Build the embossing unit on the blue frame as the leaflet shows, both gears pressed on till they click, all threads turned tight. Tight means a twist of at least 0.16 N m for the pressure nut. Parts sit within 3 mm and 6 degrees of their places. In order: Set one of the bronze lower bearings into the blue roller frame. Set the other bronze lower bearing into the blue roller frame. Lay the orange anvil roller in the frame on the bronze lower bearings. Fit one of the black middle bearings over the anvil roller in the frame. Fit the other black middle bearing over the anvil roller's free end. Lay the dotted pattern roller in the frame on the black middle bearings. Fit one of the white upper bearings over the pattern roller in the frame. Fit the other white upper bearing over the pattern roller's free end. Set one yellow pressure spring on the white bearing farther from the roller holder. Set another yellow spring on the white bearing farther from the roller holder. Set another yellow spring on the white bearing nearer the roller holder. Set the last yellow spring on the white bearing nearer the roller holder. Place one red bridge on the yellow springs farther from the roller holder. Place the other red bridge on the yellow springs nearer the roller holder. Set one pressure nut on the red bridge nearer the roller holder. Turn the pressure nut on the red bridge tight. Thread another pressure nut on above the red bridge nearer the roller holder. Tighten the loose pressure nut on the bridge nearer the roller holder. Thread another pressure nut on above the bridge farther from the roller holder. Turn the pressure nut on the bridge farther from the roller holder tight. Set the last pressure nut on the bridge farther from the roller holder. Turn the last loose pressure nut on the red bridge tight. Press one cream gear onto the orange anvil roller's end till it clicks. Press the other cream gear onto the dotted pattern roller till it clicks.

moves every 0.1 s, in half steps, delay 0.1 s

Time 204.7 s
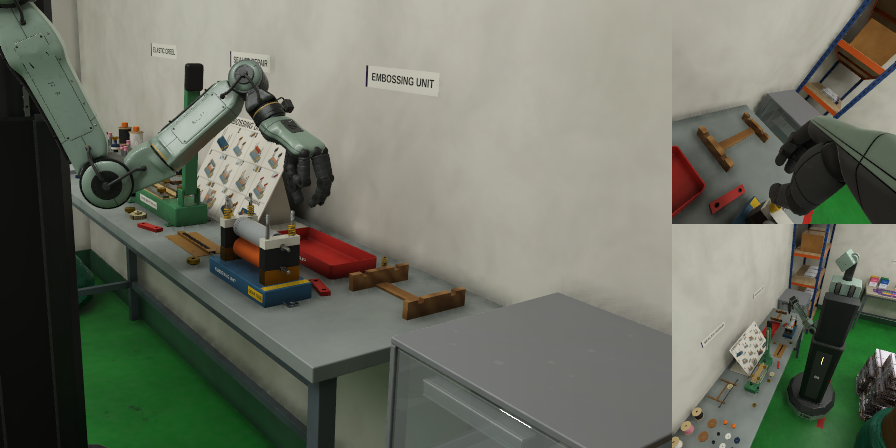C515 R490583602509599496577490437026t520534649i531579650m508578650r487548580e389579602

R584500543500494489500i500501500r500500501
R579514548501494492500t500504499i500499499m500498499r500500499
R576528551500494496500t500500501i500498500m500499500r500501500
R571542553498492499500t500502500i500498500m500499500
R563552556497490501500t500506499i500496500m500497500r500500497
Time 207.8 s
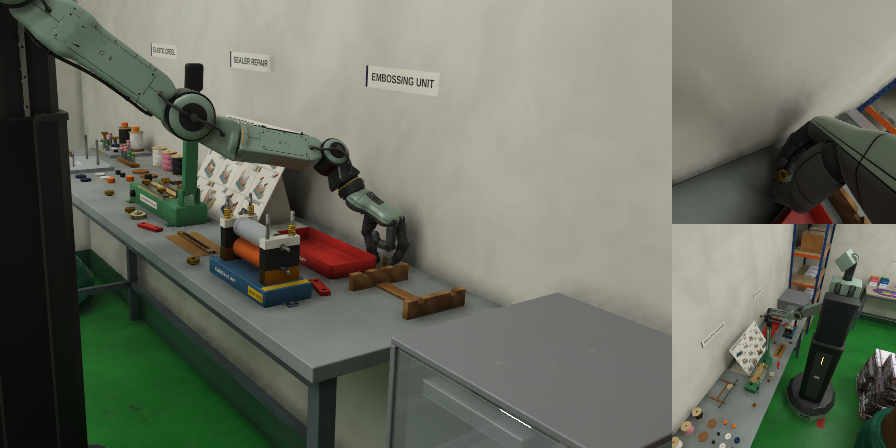C515 R531629648506600497590494457020t519536649i531576650m508575650r487548580e424548625

Rt500505500i500496500m500495500
Rt500504500i500495500m500495500
Rt500504500m500495500
Rt500504500i500495500m500495500
Rt500501500i500499500m500499500
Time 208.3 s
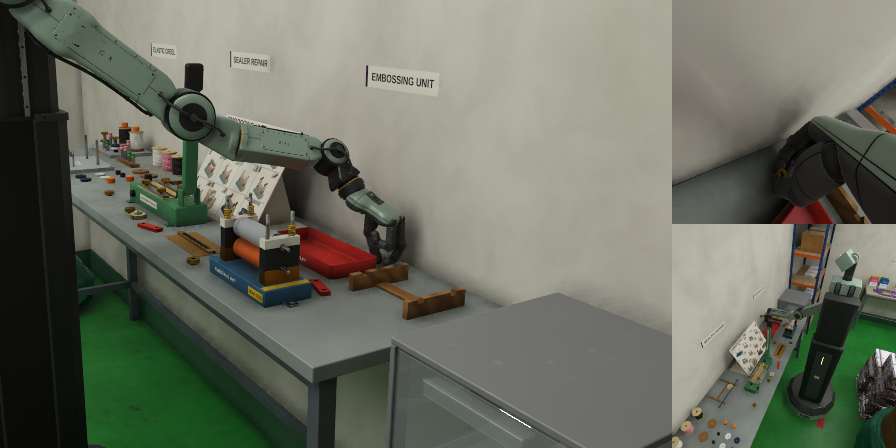C515 R531629648506600497590494457007t520542649i531570650m509567650r487548580e424548625

Rt500506498i499498499m499498498r500500499
Rt501511496i499496498m499496497r500500496
Rt501515495i499494498m499494497
Rt501513496r500500496
Rt501510497r500500497
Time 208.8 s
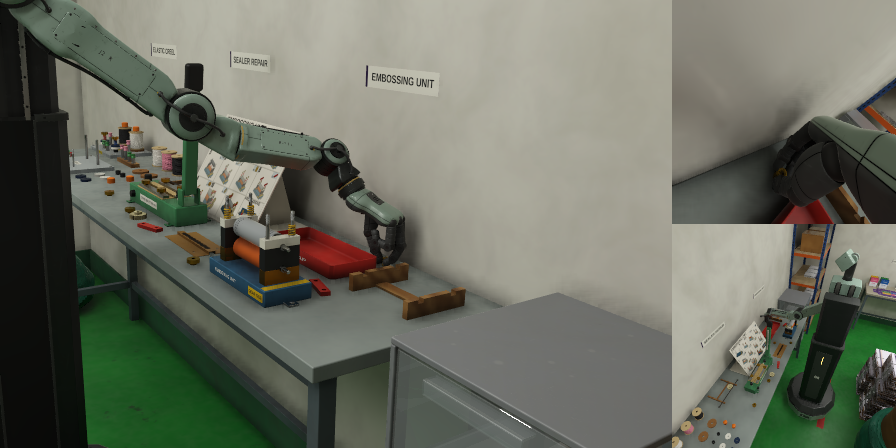C515 R531629648506600497590494457004t520545648i531569650m508566649r487548576e424548625

Rt500507498m500497499r500500497
Rr500500497
R500498500r500501497
R500484500r500501497
R501468498
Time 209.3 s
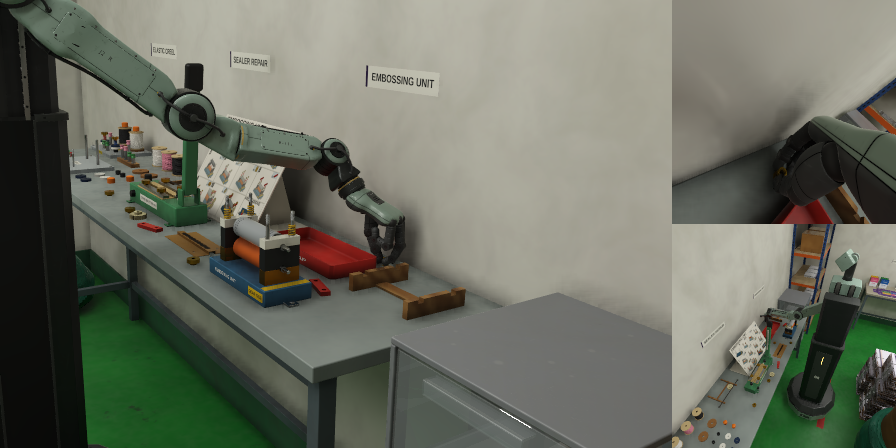C515 R531629648506600497590494457002t519545648i531570650m507564649r487549571e424548625

R500448491500502500500r500501497
R497434481498504499500
R493430466499504497500t501508498r500501498
R486436452499506497500t501509497i498492497r500502499
R480440441498508495500t501511496i498491497m500498499
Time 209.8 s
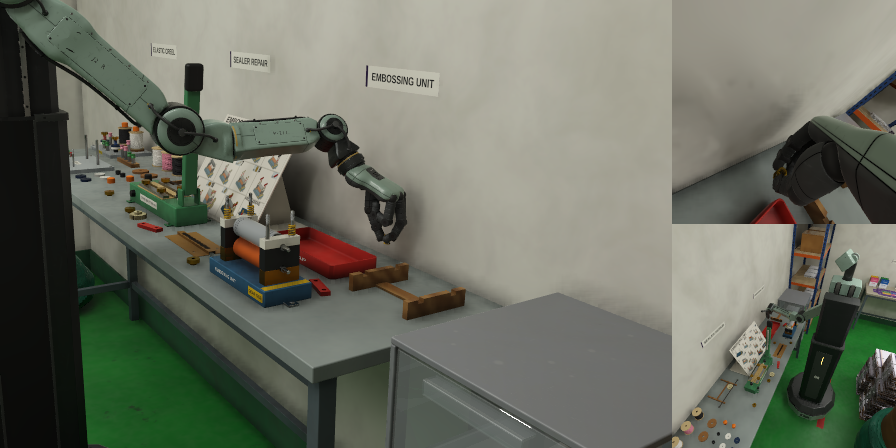C515 R530613643507600497589492455002t519545648i531570650m507564649r487551568e419555621

R473442438498508495500
R465442435498510495500t502511497i498490497m500497499
R457440433500510496500
R448442434500510496500
R442444433499508497500
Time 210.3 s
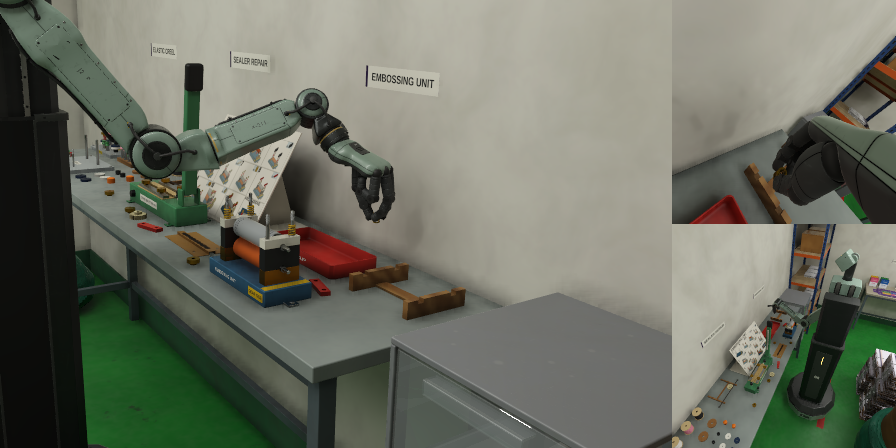C515 R521596625513599496584487448002t519546648i532569650m507564649r487552567e409566613

R438448438501508498500
R434450440501508498500
R429452443501508498500
R426458445500508500500
R421468446499508502500
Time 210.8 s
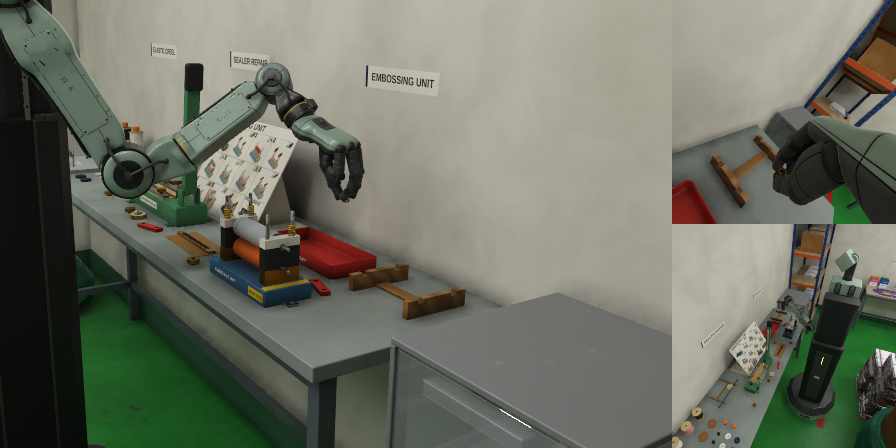C515 R503581609516599496580484442002t519546648i532569650m507564649r487552567e398574605

R418482448499506506500
R415492449500506511500t502512496i497490496
R412500452499506513500
R416506458501506513500
R424510464501506512500
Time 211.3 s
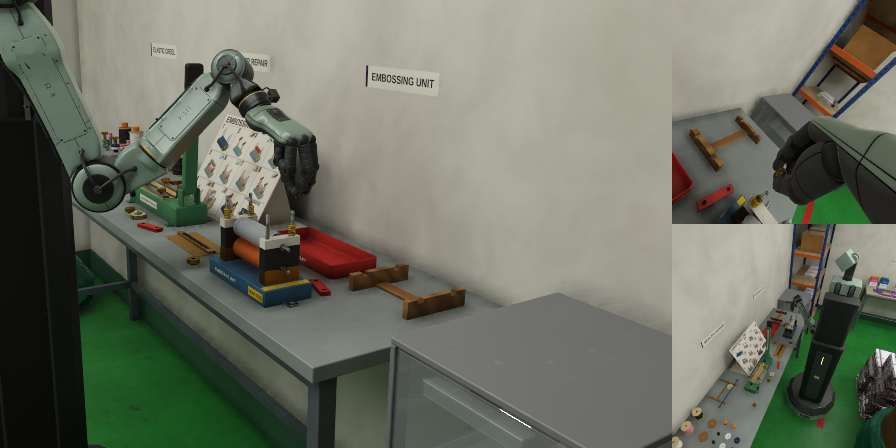C515 R480578595510599496577489437002t519546648i531569650m507564649r487552567e385580600

R444516473500504509500
R468522484499502506500
R485518494t502509497m501500500
R496508498t502507498i498491497
R500502500499500502500
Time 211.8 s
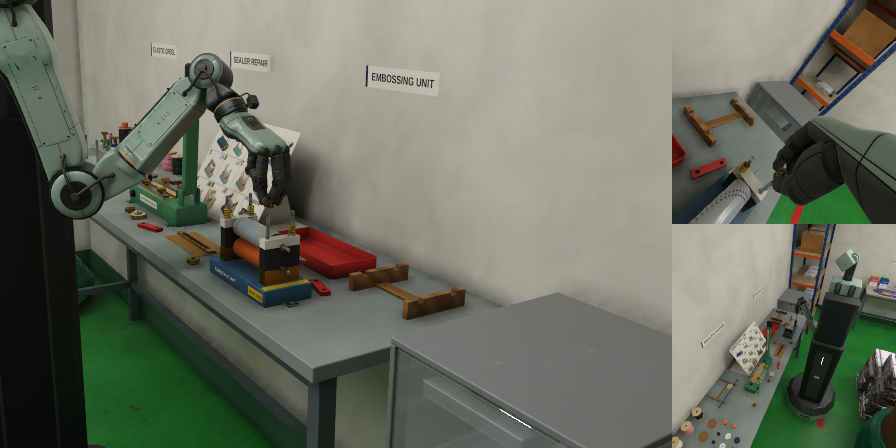C515 R469582590505600496576494436002t519545648i531569650m508564649r487552567e376583597

Ri498492497m500501500
Ri498491497
R498504499
R496508498
R496510498
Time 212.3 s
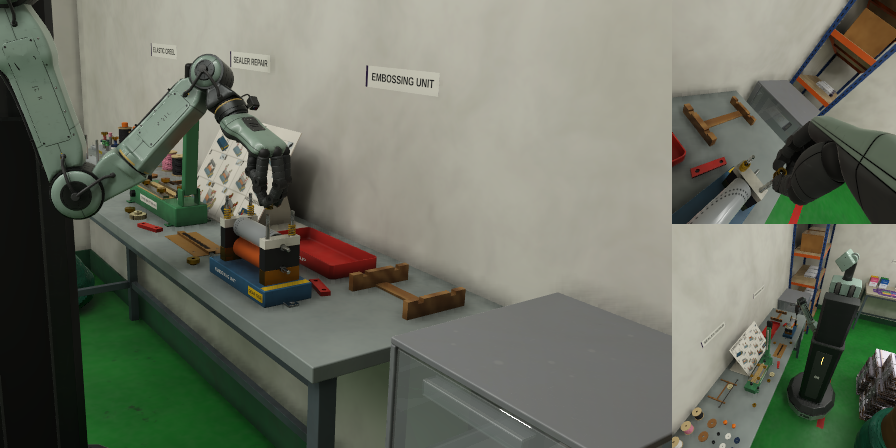C515 R469583590504600496576494436002t520545648i531569650m508564649r487552567e376583597

R496510498
R498510499
R498510499
R500510500
R500512500
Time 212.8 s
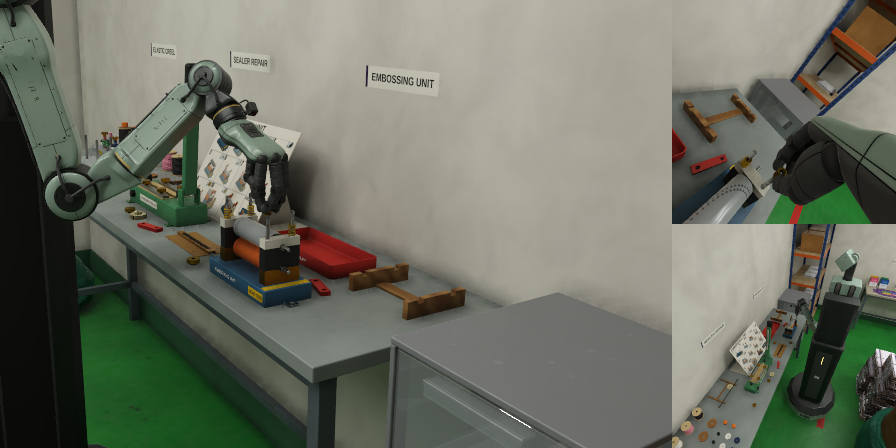C515 R468586590504600496576494436002t520545648i531569650m508564649r487552567e374584596

R498512499
R498510499
R500510500
R500512500
R500512500
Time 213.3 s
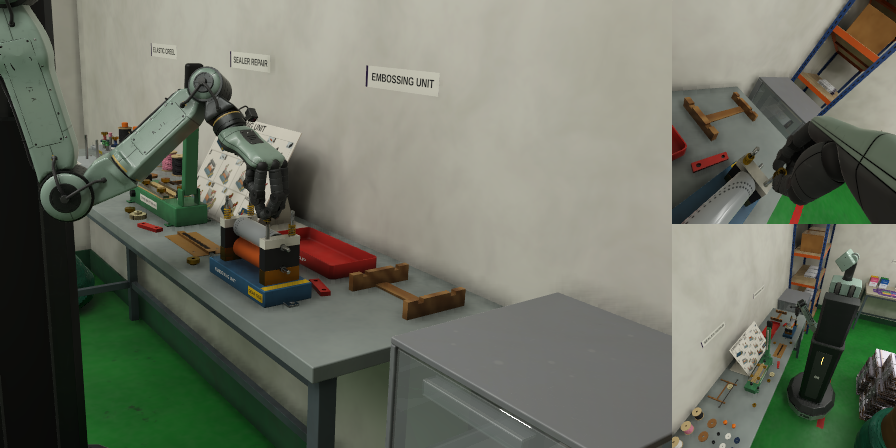C515 R468589590504600496576494436002t520545648i531569650m508564649r487552567e372584596

R500510500
R500510500
R500512500
R500512500
R500510500
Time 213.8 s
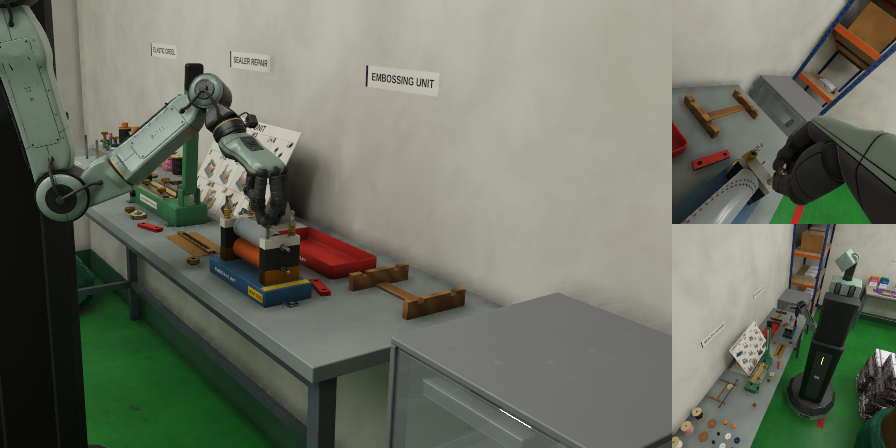C515 R468592590504600496576494436002t520545648i531569650m508564649r487552567e370584595

R500510500
R500512500
R500512500
R500510500
R500510500
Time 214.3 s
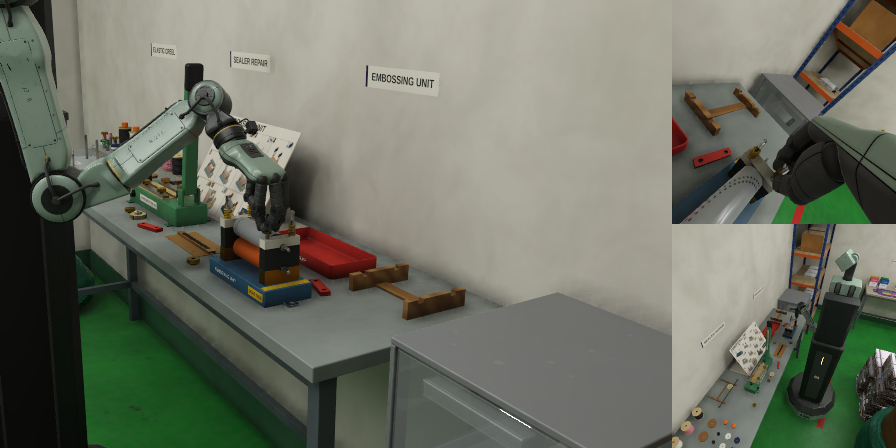C515 R468595590504600496576494436002t520545648i531569650m508564649r487552567e368585595

R500510500
R500512500
R500510500t500504499i499496499
Rt500499500i500499500
Ri500501500
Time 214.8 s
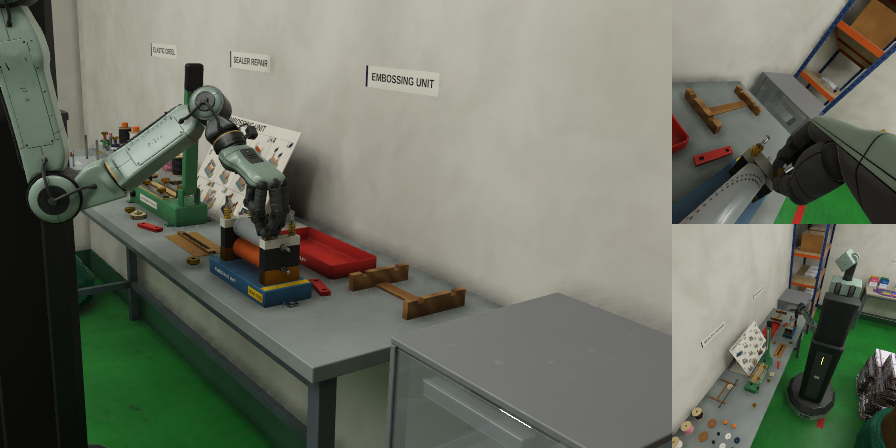C515 R468597590505600496576494436003t519545648i531570650m508564649r487552567e366585595

R500502500m500501500
Rt500499500i499501500m500502500
Rt500499500m500503500
Rt500495500i500504500m500508501r500500501
Rt500492500i500508499m500514501r500498505
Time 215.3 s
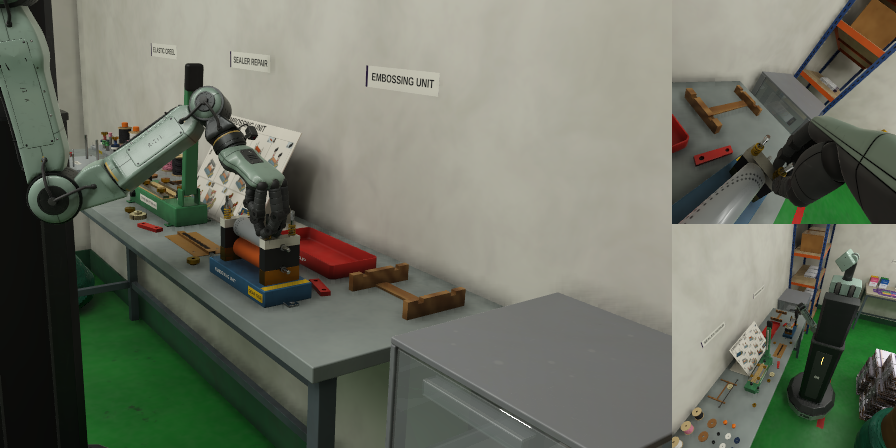C515 R468598590504600496576494436008t519543649i531572651m508566648r487552567e366585595

Rt500491500i500510499m500515501r500499506
Ri500505500m500508501r500499506
Ri500501500r500499506
Rr500498505
Rr500498505
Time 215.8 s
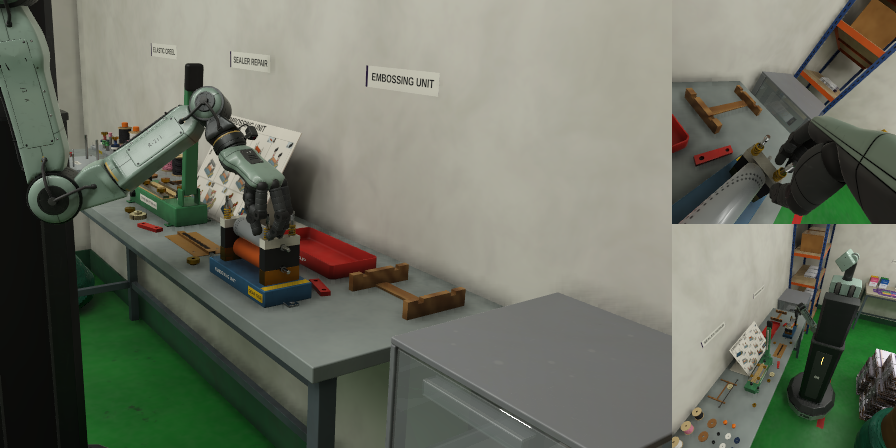C515 R468598590504600496576494436028t519533649i531580650m508580650r487550576e366585595

Ri500499500
hold
hold
R499474502
R497450501
R497442501
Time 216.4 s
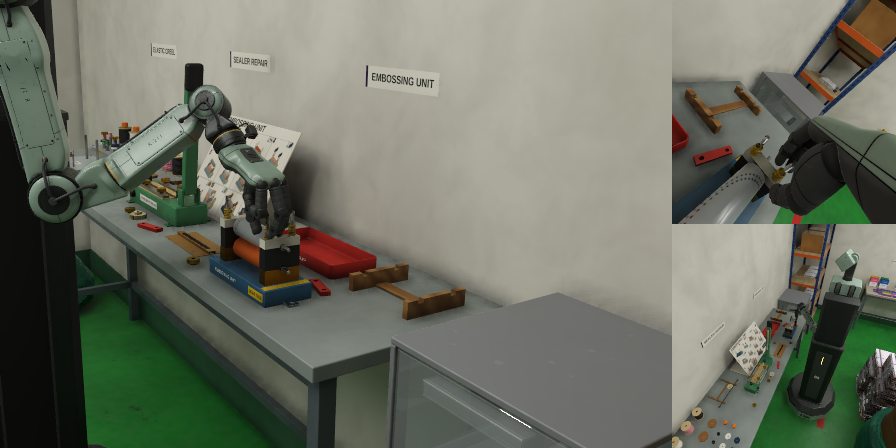C515 R468595590505600496576494436028t519533649i531579650m508580650r487548580e367585595

R497446501
R497466501
hold
R500500500
hold
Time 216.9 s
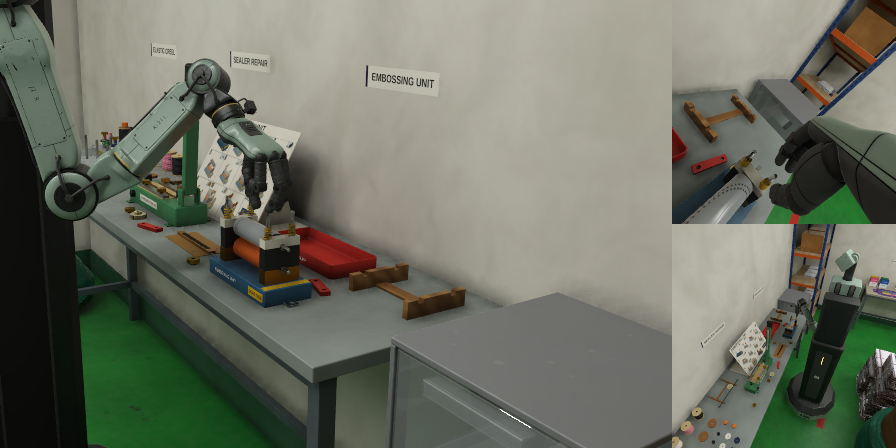C515 R467585590505600496576494436028t519533649i531579650m508580650r487548580e373584596

hold
Rt500495501i499507502m500495497
Rt500481503i497522503m499481483
Rt500467502i495535501m499475464
Rt501463498i492534497m500478453
Rt500472496i493524496m501492460
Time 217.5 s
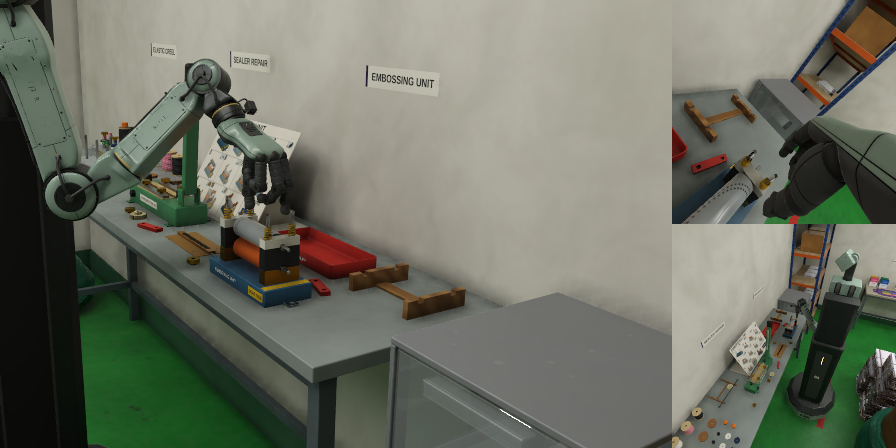C515 R467585590504600496576494436055t519508652i527608653m506557622r487548580e374584596

Ri494512496m501498478
Rm501500491
Rt500498499m500500497
hold
hold
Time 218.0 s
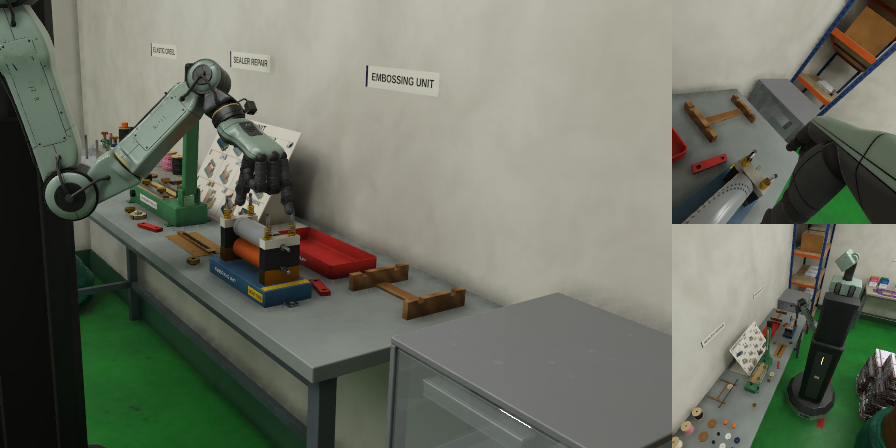C515 R467585590504600496576494436080t519487647i520621650m508552590r487548580e374584596

hold
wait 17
R508504508498492505500t500504501i499500500
R517508516497482512500t500510502i499497500
R524510524498474514500t501513501i500494500
R530512526497470516500t500513501i500491500
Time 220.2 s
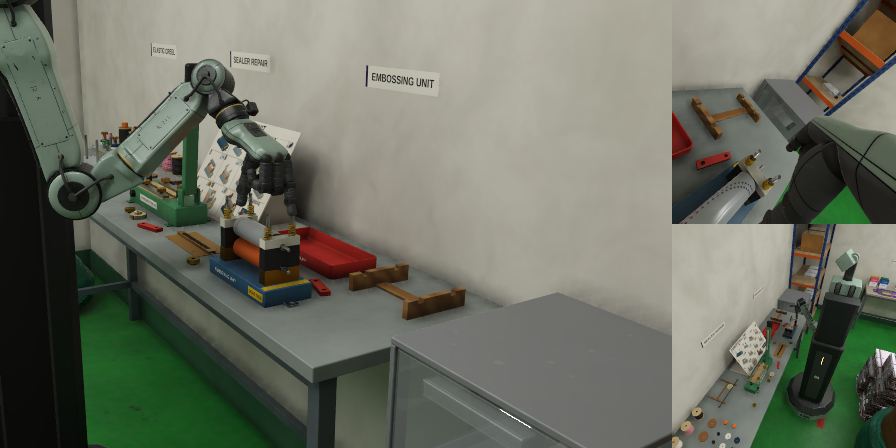C515 R469586592500600495581497441076t519491648i519619650m508552590r487548580e376583597

R529512528497468516500t500511500i500490500
R527510527497468516500t500511500i500490500
R528508526498468514500t500511500i500490500
R528508526498466514500t500504500i500496500
R526506525498466514500t500503500i500496500
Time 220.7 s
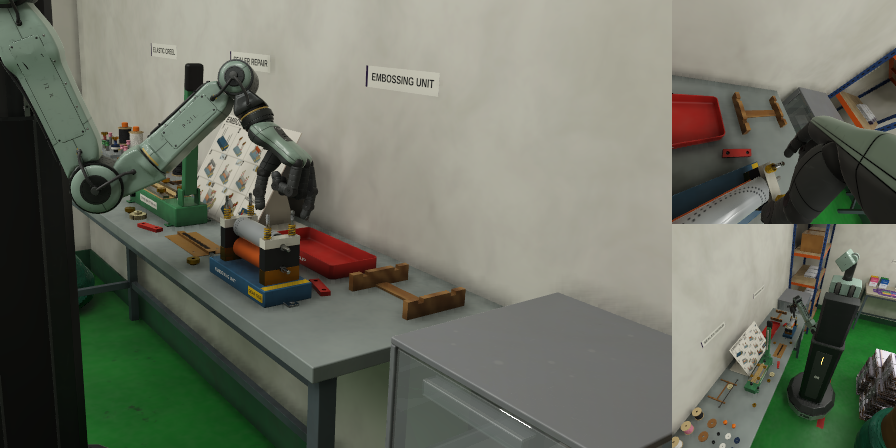C515 R476589599487599490594509468049t520510649i520604650m508552590r487548580e386580598

R524502524499466513500t500499500i500499500m500500499
R524502524498466510500t500505500i500494500m500500498r500500498
R524502524498466510500t500497500i500503500m500500499r499500500
R524498524500466511500t500493500i500507500r500500501
R525498522500464511500t500488500i500512500m500500501r500500501
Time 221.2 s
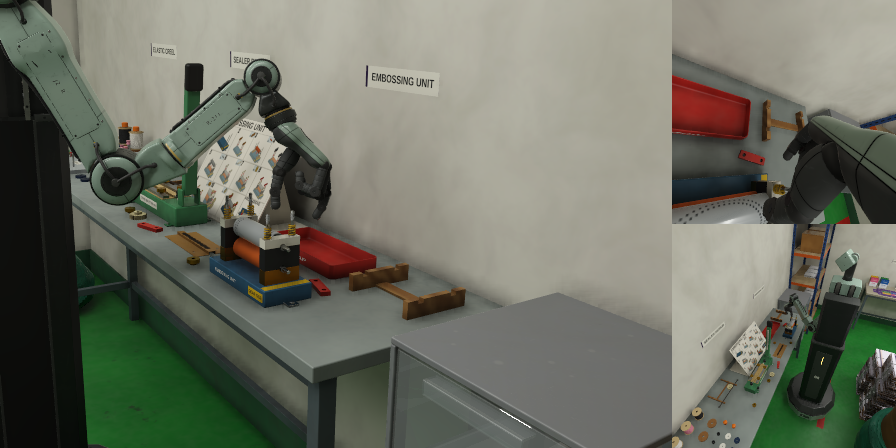C515 R483590606479596481598521500043t520513649i519599650m508552589r486548579e396576600

R523498521500464509500t500489500i500510500
R523496521500466509500
R522494519501466507500
R523494517501464507500
R522496514501464507500
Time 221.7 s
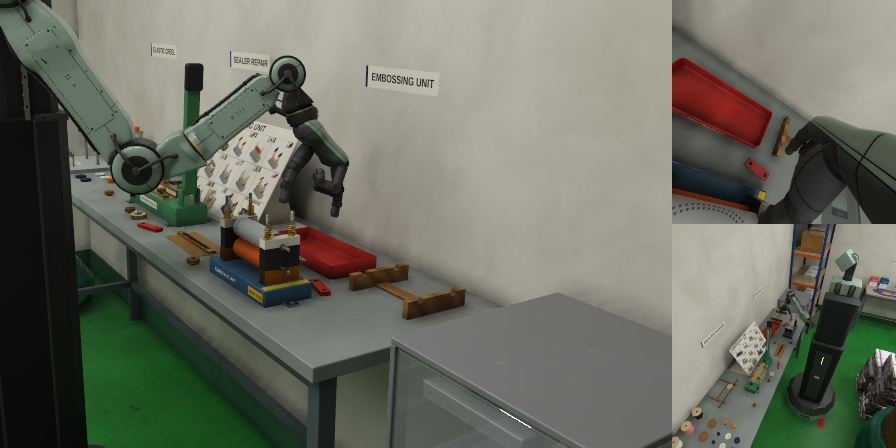C515 R490589612478594473590531532064t519499649i519613650m508552590r486548580e405570601

R522496510503464508500
R519498506504464506500
R520498504503464503500
R517506501502464505500
R514512498503466508500
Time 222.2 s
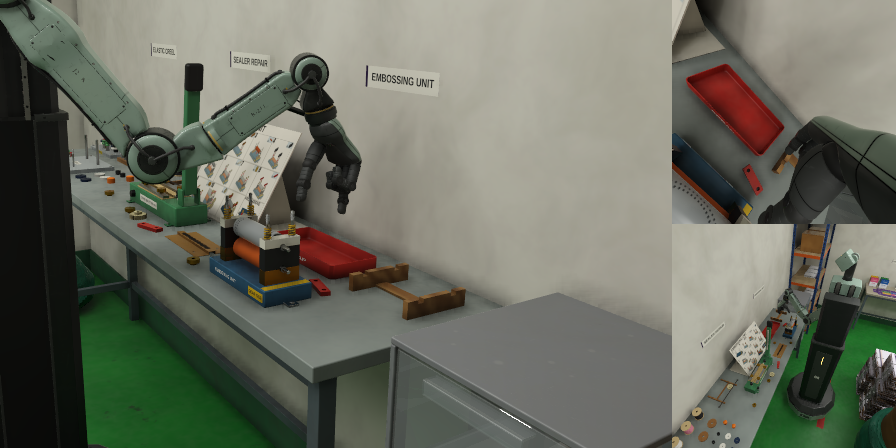C515 R496588614483593467571535561064t519499649i519613650m508552590r486548580e413565600

R511520494505466509500
R508526492507466510500
R506530492507466510500
R504530491508466508500
R502530490509466509500
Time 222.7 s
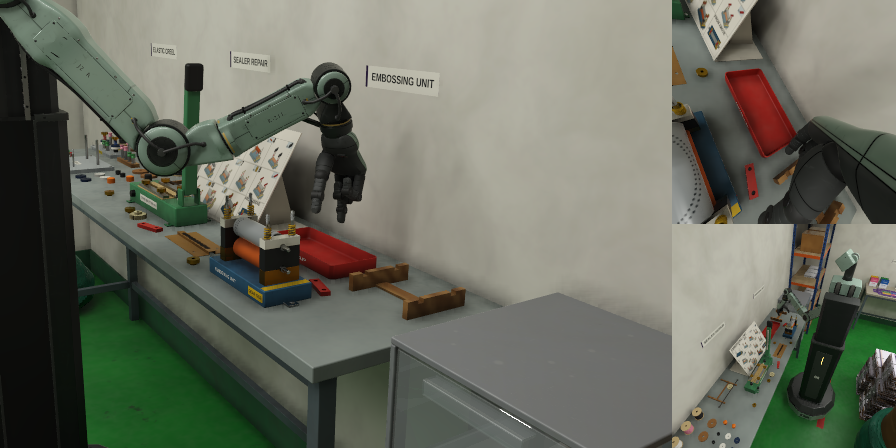C515 R499594613486593465543537582064t519499649i519613650m508552590r486548580e419560598

R502528490512466507500
R502526490513466506500
R501526492515466505500
R501524494516468503500
R499526493516468503500
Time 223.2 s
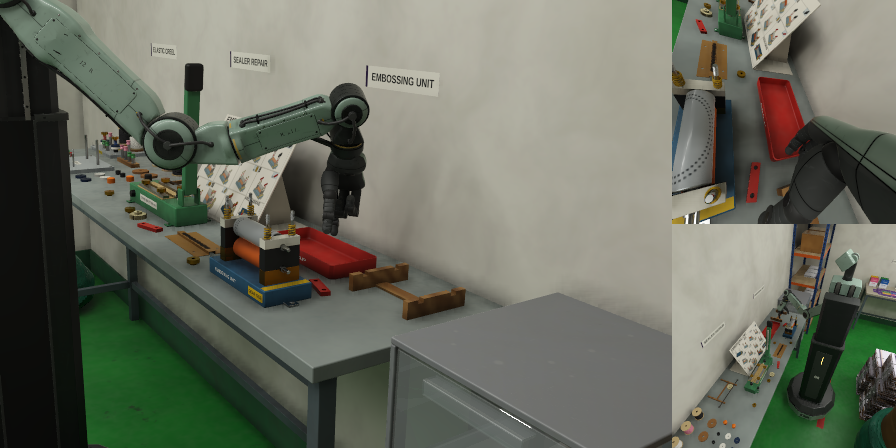C515 R500602610490596472510529595064t519499649i519613650m508552590r486548580e423556594

R495530491518468504500
R494534489521470503500
R488542488523472502500
R484546486522474501500
R483542488520478500500
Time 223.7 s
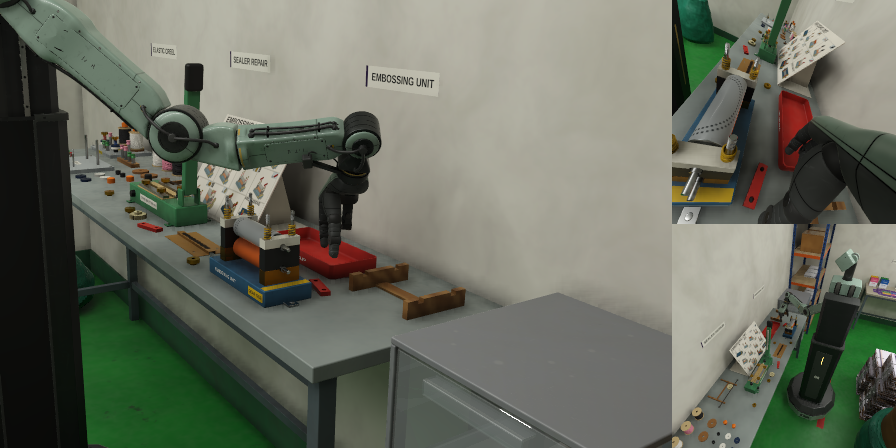C515 R499612609494599488480510597064t519499649i519613650m508552590r486548580e427552589

R485534494517482501500
R491520496509490500500
hold
hold
hold
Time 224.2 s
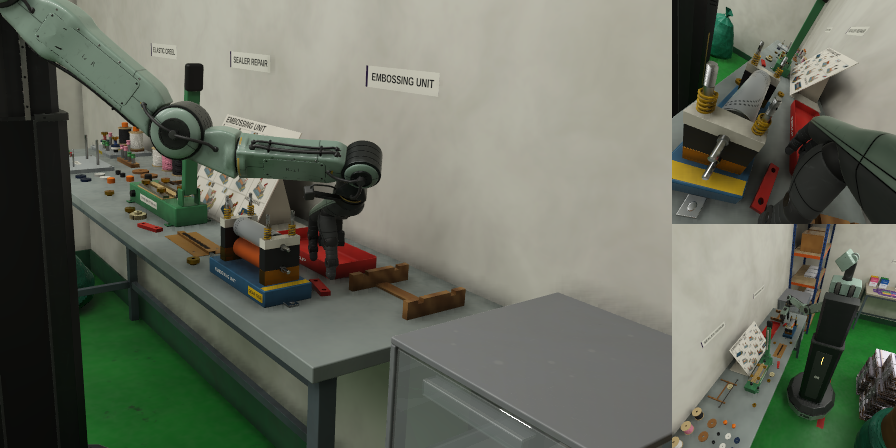C515 R496619607495600500467499594064t519499649i519613650m508552590r486548580e429550586

R500516500
R500532500
R498536499
R498536499500500500500
R498536499
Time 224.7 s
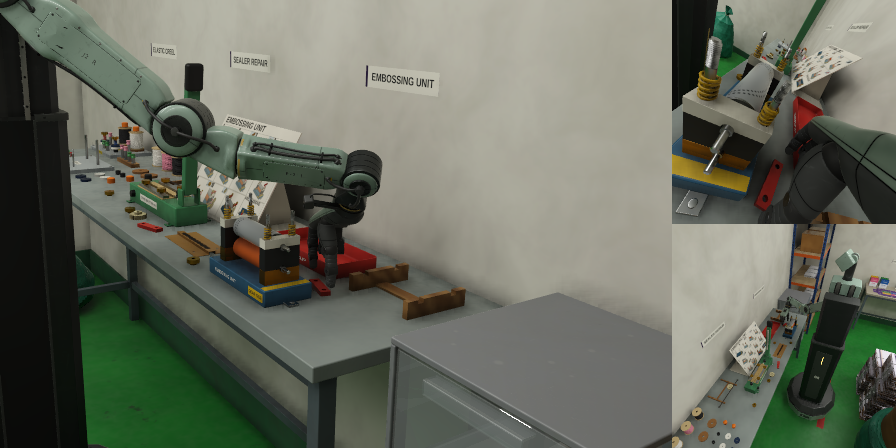C515 R496625607495600499467499595064t519499649i519613650m508552590r486548580e430549586

R498532499
R500518500
R500508500
hold
Rt499503500i500498500
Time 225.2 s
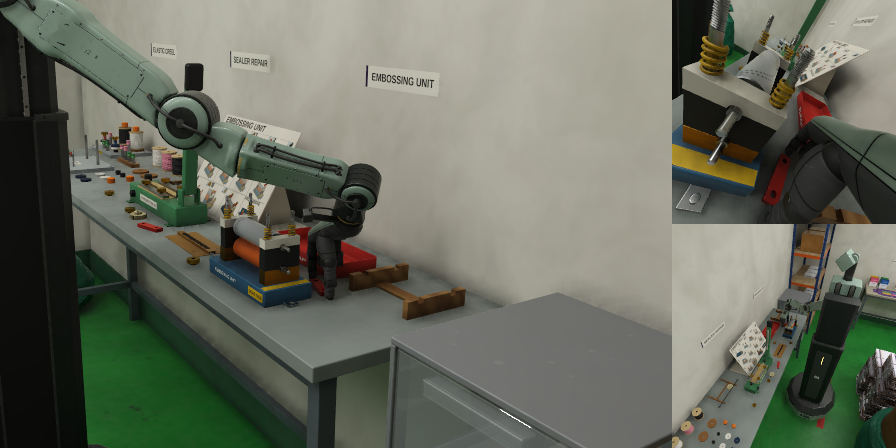C515 R495631607495600499467500595064t520499649i519613650m508552590r486548580e433546586

Rt499508501i500493501m500500497r500500497
Rt499512501i500488501m500500496r500500496
Rt499513501
Rm501500496r500500496
Rt500510500i501492500m501500496
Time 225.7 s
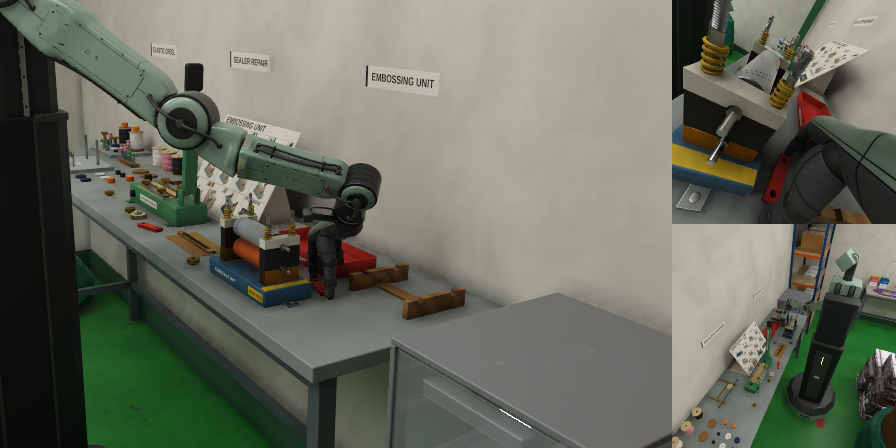C515 R496630607495600499468499595057t520503649i519607651m508552586r486548576e433546586

Rt500510500r500500497
Rt500510500i501493500m500500496r500501497
Rt500510500i500492500m500500496r500501497
R496506500
R497490501t500511500i500491500m500500497r500501497
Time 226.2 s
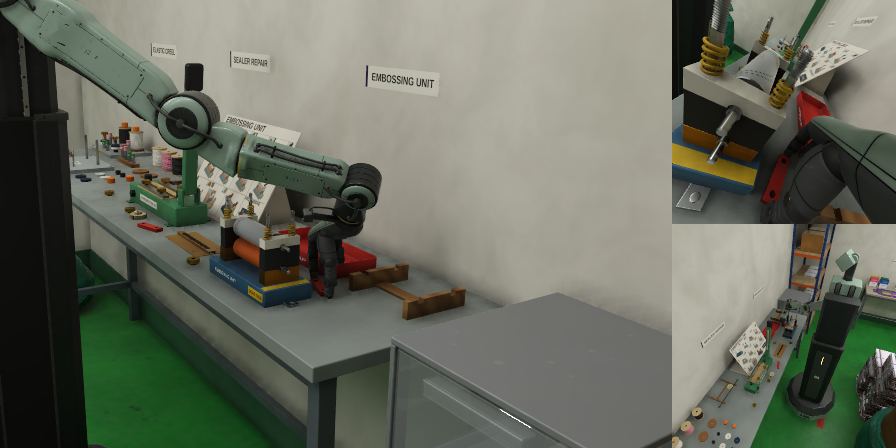C515 R496630607495600499467500595052t520507649i520604651m508553580r486549571e433546586

R499468502
R503448503498504499500i501490500m500501498r500501498
R503442503496508498500
R501444507492514499500m500501499r500502499
R504450515486522496500
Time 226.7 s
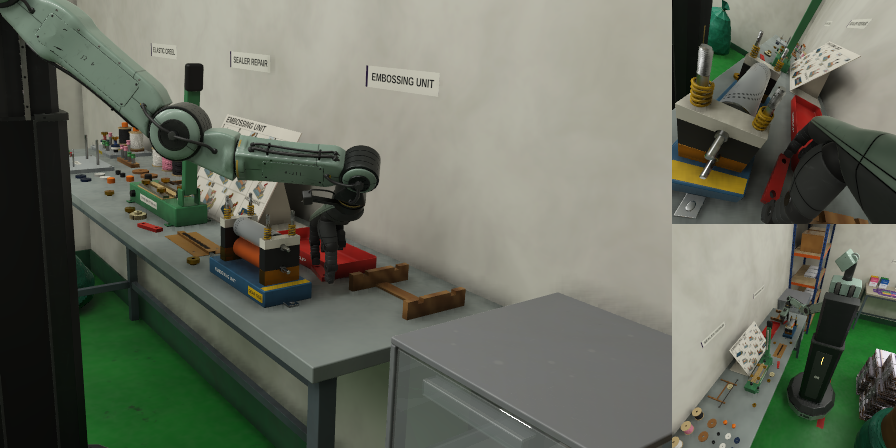C515 R496621608496600498470501595051t519509649i519603651m508553577r486551568e428552587

R502454521485528494500
R497454521487532490500
R490452522490532489500
R486448522491532490500
R481446524496532489500
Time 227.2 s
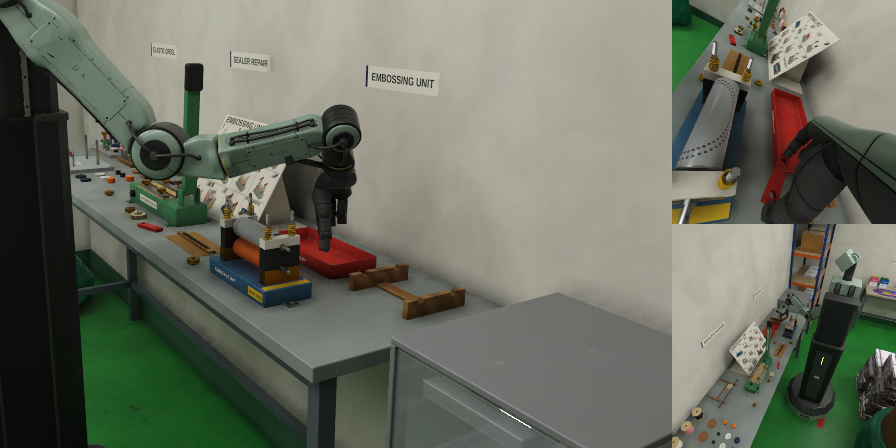C515 R496607612501599486497514599051t519509649i519603651m508554576r486552567e417562591

R474444524499534488500
R469446521500534489500
R466448518501534492500
R463454514504536495500
R463462510506536496500
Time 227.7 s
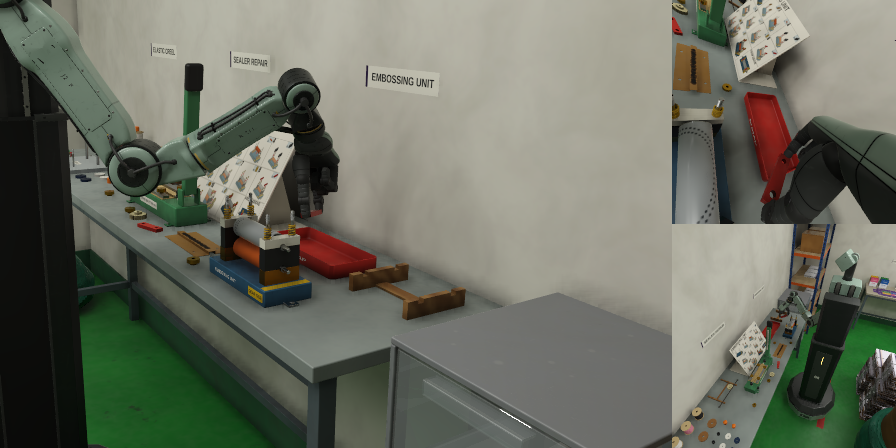C515 R489592618506598483531514594051t519509649i519603651m508554576r486552567e405571594

R464466508508536497500
R464464506510536498500
R459466508511534500500
R449472512511532500500
R437482520512530503500
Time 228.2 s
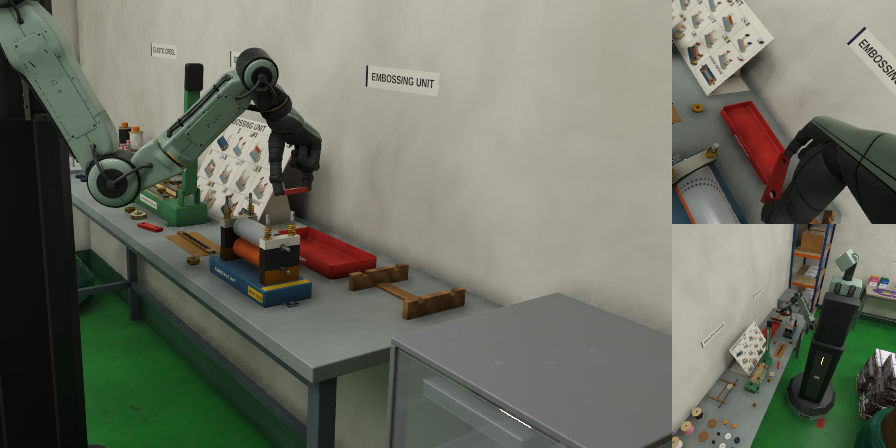C515 R478581621504599490562506579051t519509649i519603651m508554576r486552567e395577595

R421492526513528506500
R413502529513524506500
R416510526513522506500
R432514520510518507500
R458520512507510505500
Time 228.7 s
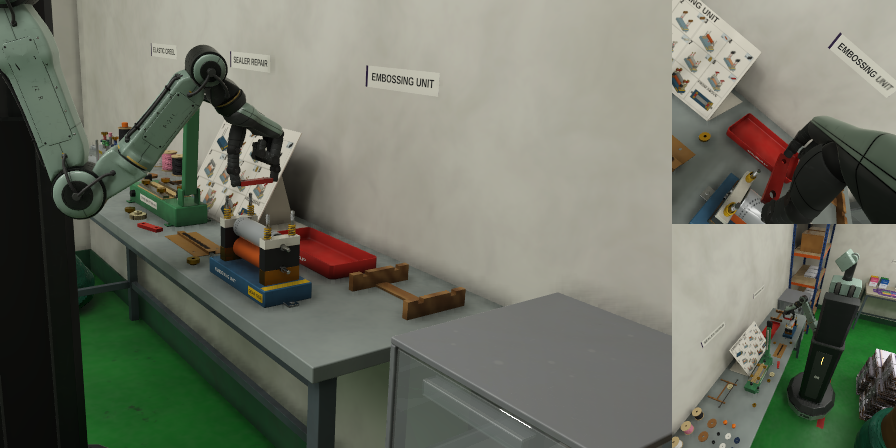C515 R457580628500600501580499560051t519509649i519603651m508554576r486552567e375583596

R482518505503504503500
R495510502
hold
hold
hold
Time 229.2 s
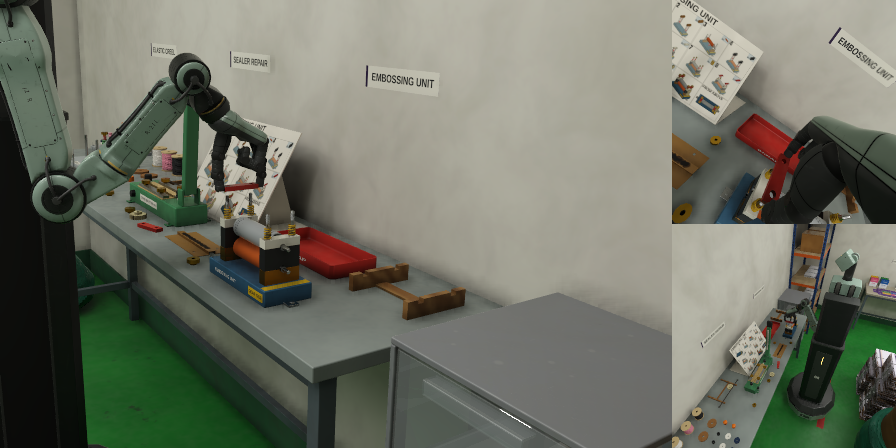C515 R451583630497600504583500556051t519509649i519603651m508554576r486552567e368585595

R501502498
R499506497
R499510497
R499510497
R498510499
R498512499
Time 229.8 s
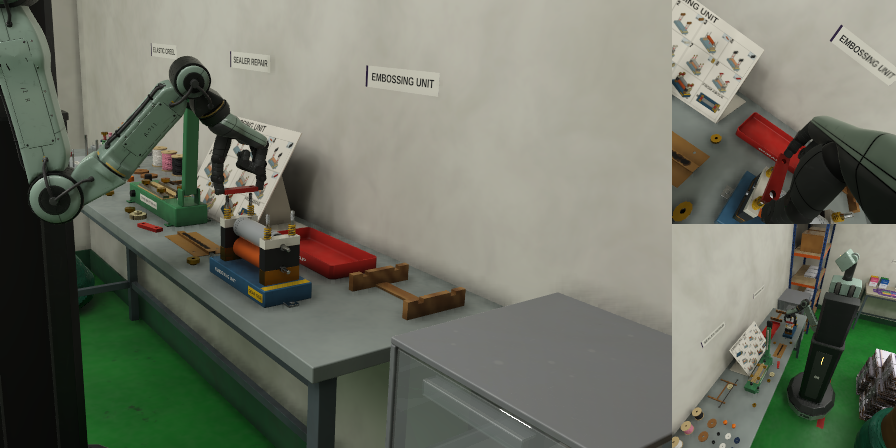C515 R451585629497600504583500556051t519509649i519603651m508554576r486552567e367585595

R500512500
R500510500
R500510500
R500512500
R498512499
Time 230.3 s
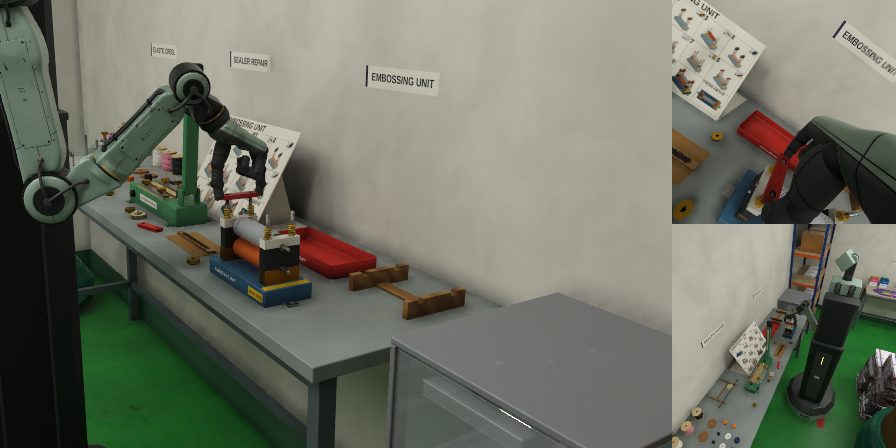C515 R450588629497600504583500556051t519509649i519603651m508554576r486552567e364585594

R498510499
R500510500
R500510500
R500510500
R500510500t501508500i501493500
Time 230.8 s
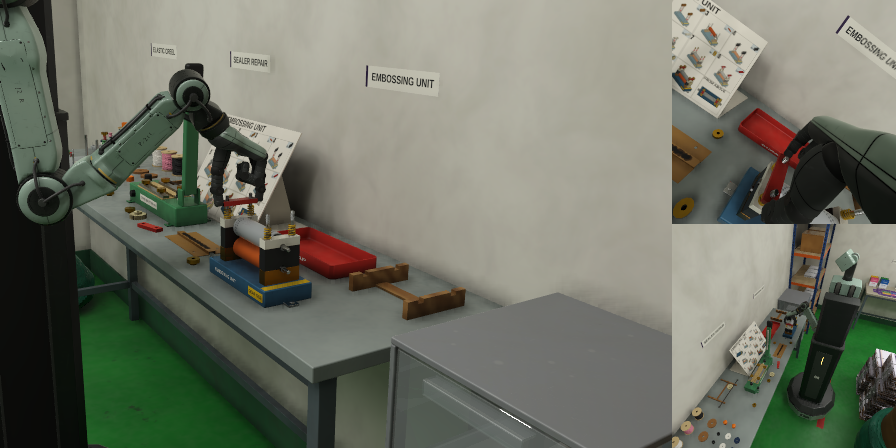C515 R450591629497600504583500556051t519509649i519603651m508554576r486552567e362586594

Rt500503500i500498500
Rt500499500i500501500
R500500500
Rt500499500
Rt500499500i500501500
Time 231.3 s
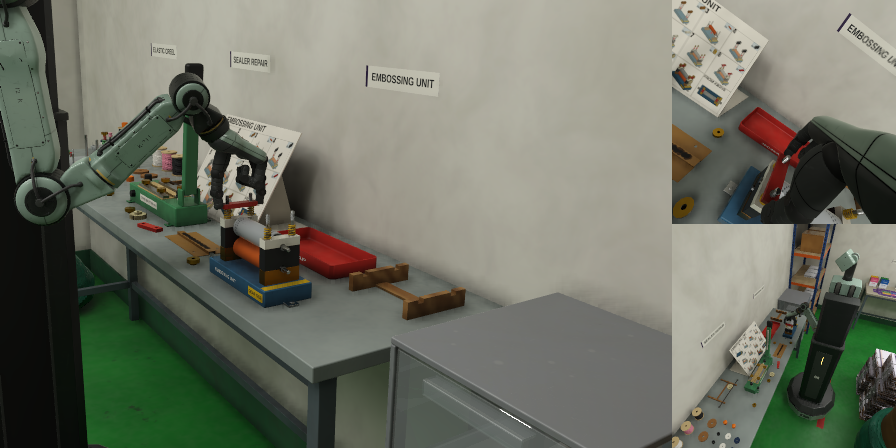C515 R450593629497600504583500556053t519507649i519605650m508554576r486552567e361586593

Rt500497500i500503500
Rt500493500i500507500m500499504r500498503
Ri500507500m500499508r500497507
Rt500495500m500498509r500497508
Rm499500507r500498508
